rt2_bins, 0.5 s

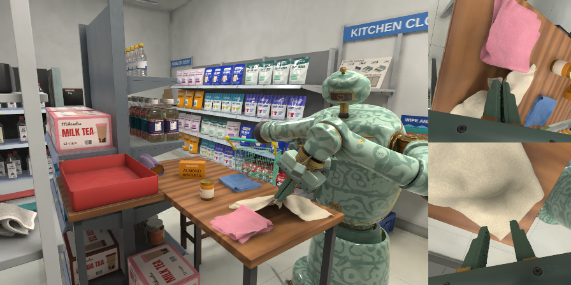R 506 115 69, 0 -1 -100, -81 -59 0, 31. L 673 112 92, 13 -49 -86, 10 -86 51, 2. Base. Camera 1204 545 374, -57 -80 -20, -82 58 2

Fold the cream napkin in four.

0 120 147 96 129 128 109 182 128 128 128 128 128 128 255 128 128 128
